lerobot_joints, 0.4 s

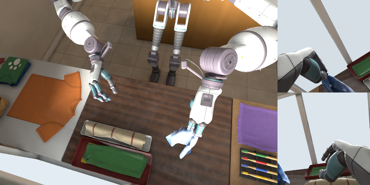R joints 102 64 -82 118 20 -34 114, 791 -158 1063, 41 66 -63, 91 -25 33, 35, tips 21 30 153, 30 86 154, 6 86 154. L joints 119 48 -78 97 53 -70 53, 891 222 1168, 25 1 -97, -97 -1 -25, 0, tips 20 -48 154, 28 -65 155, 6 -64 153. Torso joints 435. Base. Camera 1101 118 1812, -42 -17 -89, -26 96 -7
{"right_j1.pos": 101.6, "right_j2.pos": 63.8, "right_j3.pos": -82.1, "right_j4.pos": 117.9, "right_j5.pos": 19.9, "right_j6.pos": -33.7, "right_j7.pos": 114.3, "right_grip.pos": 29, "right_thumb_x.pos": 21.1, "right_thumb_y.pos": 30.2, "right_thumb_z.pos": 153.1, "right_index_x.pos": 30.0, "right_index_y.pos": 85.6, "right_index_z.pos": 154.3, "right_middle_x.pos": 5.7, "right_middle_y.pos": 85.9, "right_middle_z.pos": 154.5, "left_j1.pos": 118.9, "left_j2.pos": 48.2, "left_j3.pos": -77.7, "left_j4.pos": 97.4, "left_j5.pos": 52.9, "left_j6.pos": -69.9, "left_j7.pos": 52.7, "left_grip.pos": 0, "left_thumb_x.pos": 20.2, "left_thumb_y.pos": -47.5, "left_thumb_z.pos": 153.7, "left_index_x.pos": 28.0, "left_index_y.pos": -64.6, "left_index_z.pos": 155.3, "left_middle_x.pos": 6.5, "left_middle_y.pos": -63.8, "left_middle_z.pos": 152.9, "t1.pos": 434.8, "forward.pos": 0.0, "left.pos": 0.0, "turn_left.pos": 0.0}

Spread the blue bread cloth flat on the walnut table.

{"right_j1.pos": 92.4, "right_j2.pos": 63.4, "right_j3.pos": -74.2, "right_j4.pos": 123.2, "right_j5.pos": 10.3, "right_j6.pos": -36.1, "right_j7.pos": 131.4, "right_grip.pos": 29, "right_thumb_x.pos": 21.3, "right_thumb_y.pos": 30.7, "right_thumb_z.pos": 153.1, "right_index_x.pos": 29.9, "right_index_y.pos": 85.6, "right_index_z.pos": 154.3, "right_middle_x.pos": 5.7, "right_middle_y.pos": 85.9, "right_middle_z.pos": 154.4, "left_j1.pos": 123.4, "left_j2.pos": 49.2, "left_j3.pos": -75.5, "left_j4.pos": 100.4, "left_j5.pos": 54.8, "left_j6.pos": -73.7, "left_j7.pos": 53.0, "left_grip.pos": 0, "left_thumb_x.pos": 25.0, "left_thumb_y.pos": -79.8, "left_thumb_z.pos": 140.1, "left_index_x.pos": 28.8, "left_index_y.pos": -41.5, "left_index_z.pos": 145.2, "left_middle_x.pos": 6.8, "left_middle_y.pos": -57.2, "left_middle_z.pos": 149.4, "t1.pos": 435.0, "forward.pos": -0.1, "left.pos": 0.0, "turn_left.pos": 0.0}
